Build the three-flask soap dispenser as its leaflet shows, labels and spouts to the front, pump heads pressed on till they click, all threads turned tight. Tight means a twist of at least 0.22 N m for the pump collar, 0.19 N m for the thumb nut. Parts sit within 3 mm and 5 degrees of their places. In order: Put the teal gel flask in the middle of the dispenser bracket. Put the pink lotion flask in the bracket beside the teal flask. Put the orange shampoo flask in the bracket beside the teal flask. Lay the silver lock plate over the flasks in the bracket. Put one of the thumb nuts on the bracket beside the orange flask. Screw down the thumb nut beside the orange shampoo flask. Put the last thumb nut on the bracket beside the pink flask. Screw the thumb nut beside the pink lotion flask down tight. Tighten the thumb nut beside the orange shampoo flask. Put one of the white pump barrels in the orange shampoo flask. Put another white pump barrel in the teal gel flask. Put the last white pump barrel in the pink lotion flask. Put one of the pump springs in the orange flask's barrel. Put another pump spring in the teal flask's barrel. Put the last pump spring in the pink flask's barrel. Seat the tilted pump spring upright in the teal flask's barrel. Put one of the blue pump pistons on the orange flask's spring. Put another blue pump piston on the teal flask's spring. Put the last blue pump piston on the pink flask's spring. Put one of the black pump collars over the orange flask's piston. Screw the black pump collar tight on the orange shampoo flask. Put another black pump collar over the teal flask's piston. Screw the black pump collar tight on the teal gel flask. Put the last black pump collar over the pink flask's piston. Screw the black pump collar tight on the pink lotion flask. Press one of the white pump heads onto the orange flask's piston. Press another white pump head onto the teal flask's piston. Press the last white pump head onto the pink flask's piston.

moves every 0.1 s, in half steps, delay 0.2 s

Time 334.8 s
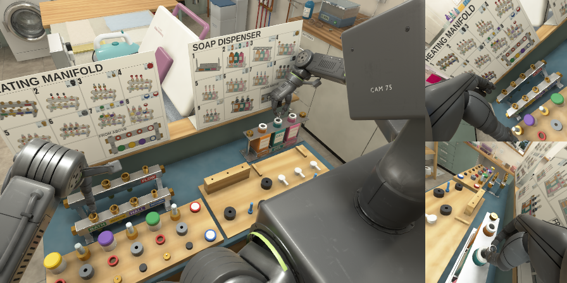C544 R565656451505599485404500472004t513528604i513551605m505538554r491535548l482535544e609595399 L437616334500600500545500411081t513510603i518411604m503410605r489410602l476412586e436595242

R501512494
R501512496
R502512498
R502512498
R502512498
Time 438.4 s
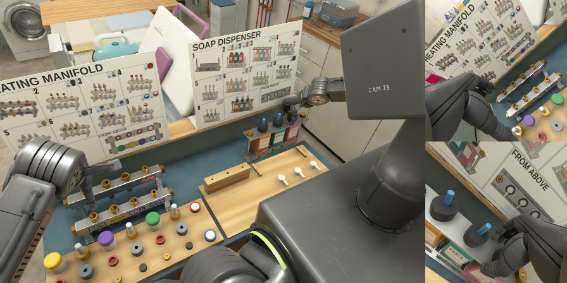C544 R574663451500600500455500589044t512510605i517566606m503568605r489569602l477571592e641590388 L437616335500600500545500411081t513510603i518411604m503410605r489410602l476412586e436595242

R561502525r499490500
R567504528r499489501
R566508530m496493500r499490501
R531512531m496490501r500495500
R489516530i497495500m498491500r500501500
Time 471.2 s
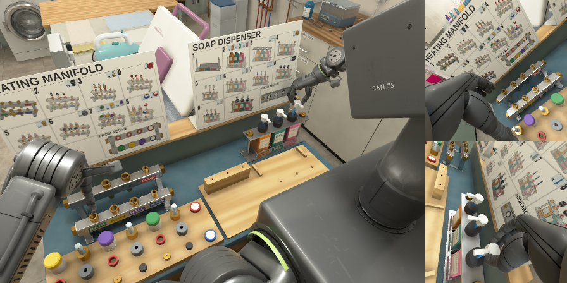C544 R581647457500600500403500523018t513523604i518554606m503555606r490546602l477548592e638589389 L437616334500600500545500411081t513510603i518411604m503410605r489410602l476412586e436595242

R496502499499498496500
R494502499499496492500
R493504497
R497506496t501523491m501490496
R499508496
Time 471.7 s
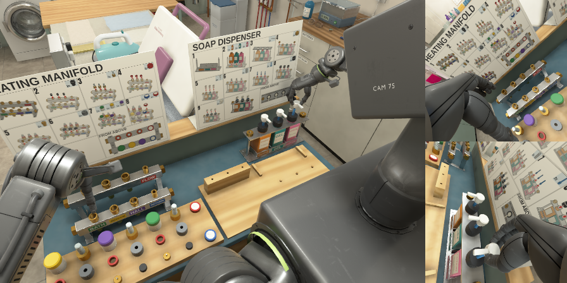C544 R581648457503600499402503522018t513523604i518554606m503555606r490546602l477548592e636589390 L437616334500600500545500411081t513510603i518411604m503410605r489410602l476412586e436595242

R502510498
R502512498
R500512498
R500508498
R500504498
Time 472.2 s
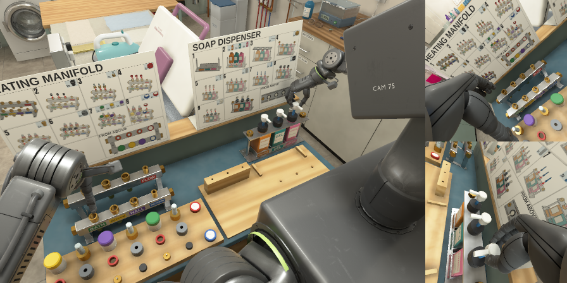C544 R581650457503600499402503522018t511523604i518553606m503555606r490546602l477548592e636589391 L437616334500600500545500411081t513510603i518411604m503410605r489410602l476412586e436595242

R502502498
hold
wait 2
R502498498500504500500
R500500498500508500500
R500502498500508500500
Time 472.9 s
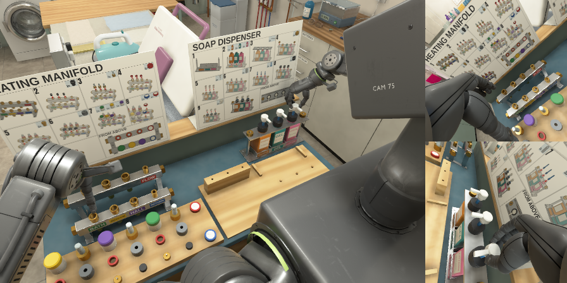C544 R580652457503600499402503522018t511523604i518553606m503555606r490546602l477548592e636590391 L437616334500600500545500411081t513510603i518411604m503410605r489410602l476412586e436595242

R500508498
R502510498
R502514498t504524492
R502516498e495502505
R502520498e494502503
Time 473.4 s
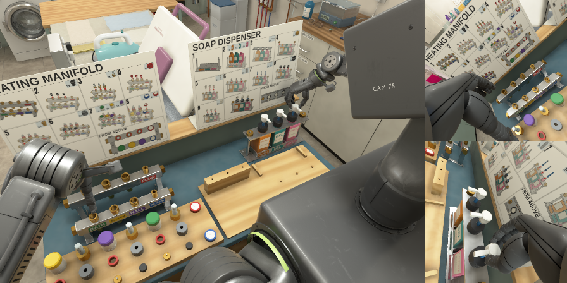C544 R580652457503600499403503526018t511523604i518553606m503554606r490546602l477548592e636590390 L437616334500600500545500411081t513510603i518411604m503410605r489410602l476412586e436595242

Re496504503
hold
R504510499
R504504499t504525491m500493498
R504498499
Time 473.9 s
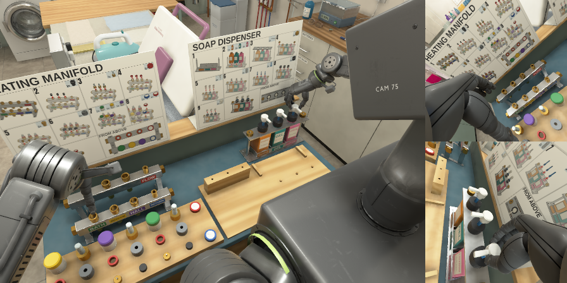C544 R580653457503600500403503526018t512522604i517552606m504554605r490546602l477548592e636590391 L437616334500600500545500411081t513510603i518411604m503410605r489410602l476412586e436594242

R504494499
R502494498
hold
Rt502517495i499488496m501493497
hold
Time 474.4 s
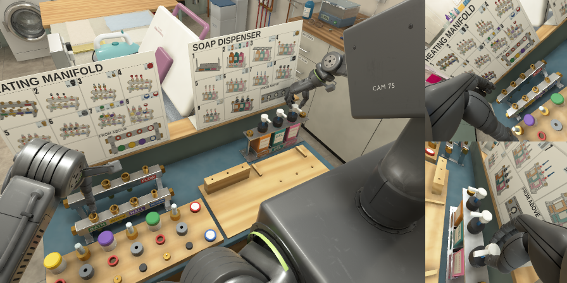C544 R580652457504600499403504526018t512523604i518553606m503555606r490546602l477548592e636590390 L437616334500600500545500411081t513510603i518411604m503410605r489410602l476412586e436595242

R502496498t502519494
Rt503521493i500486495m500492497
Rt503524492i500484495
Rt502519494i499488496m500493497
Rt500506499i499496499m500498499
Rt500499500i499501500m501500500r500501500l500501500
Rt500498500i500501500m501501500r500502500l500502500
Rt500498500i499502500m500502500r500503500l500503500
Rt500498500m500502500r500503500l500503500
Rt500495500i500507499m500505500r500507500l500507500
Rt501497500i500506499m500504499r500511500l500510500
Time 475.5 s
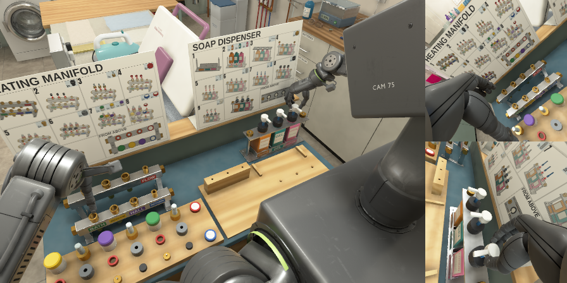C544 R580652457503600499403503526024t512520604i517556606m504557606r490548602l477551592e636590390 L437616334500600500545500411081t513510603i518411604m503410605r489410602l476412586e436595242

Rt501499500i501504499r500511500l500510500
Rr500507500
R501496496i500499500
R503476493t500501500
R508454485m500499500
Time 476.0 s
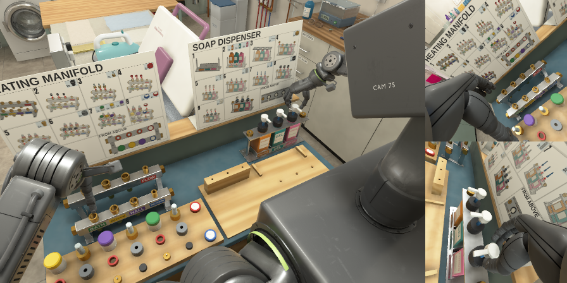C544 R580652457503600499403503526031t512517604i518561605m504561605r490561602l477562592e636590390 L437616334500600500545500411081t513510603i518411604m503410605r489410602l476412586e436595242

R522440458
R537440425e573474448
R549448401
R553454390
R555458388
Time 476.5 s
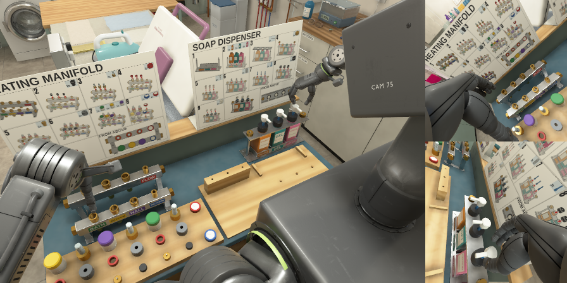C544 R583643451504600500403503526030t512518604i517561605m504560605r490561602l477563592e644586385 L437616334500600500545500411081t513510603i518411604m503410605r489410602l476412586e436595242

R555462388
R553462390
R552464395
R545470412
R534478434
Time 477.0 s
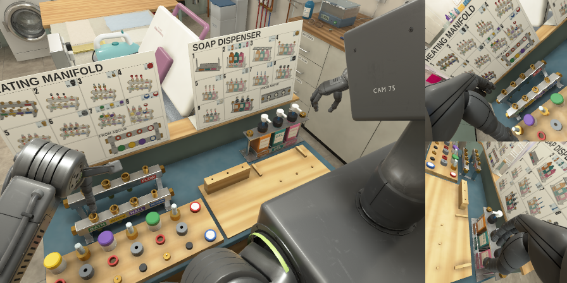C544 R595634427503600500403503526030t512518604i517561605m504560605r490561602l477563592e663590366 L437616334500600500545500411081t513510603i518411604m503410605r489410602l476412586e436595242

R518488463
R507494483
hold
hold
hold
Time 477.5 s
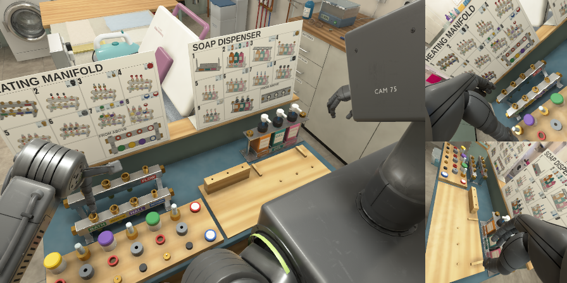C544 R601629414503600500403503526030t512518604i517561605m504560605r490561602l477563592e669596354 L437616334500600500545500411081t513510603i518411604m503410605r489410602l476412586e436595242

hold
hold
hold
R502500498
hold
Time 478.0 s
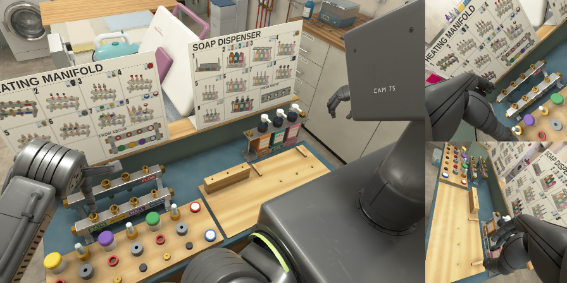C544 R601629414503600499403503526030t512518604i517561605m504560605r490561602l477563592e669596354 L437616334500600500545500411081t513510603i518411604m503410605r489410602l476412586e436595242

hold
hold
hold
hold
hold
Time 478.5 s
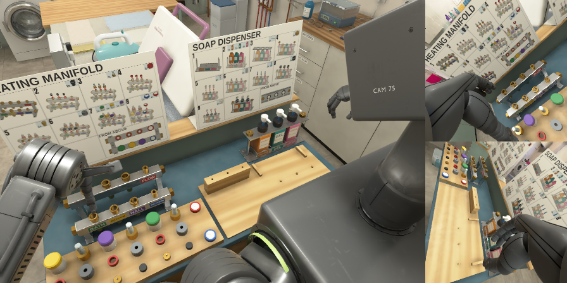C544 R602629414503600499403503526030t512518604i517561605m504560605r490561602l477563592e669596354 L437616334500600500545500411081t513510603i518411604m503410605r489410602l476412586e436595242

hold
hold
hold
hold
hold
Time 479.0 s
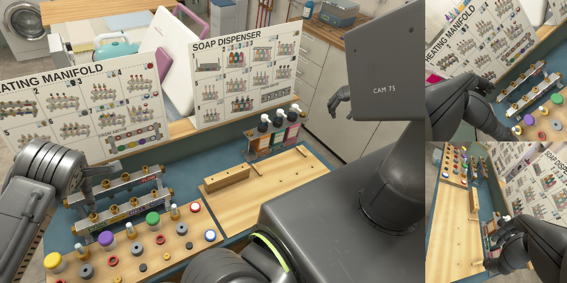C544 R602629414503600499403503526030t512518604i517561605m504560605r490561602l477563592e669596354 L437616334500600500545500411081t513510603i518411604m503410605r489410602l476412586e436595242

done
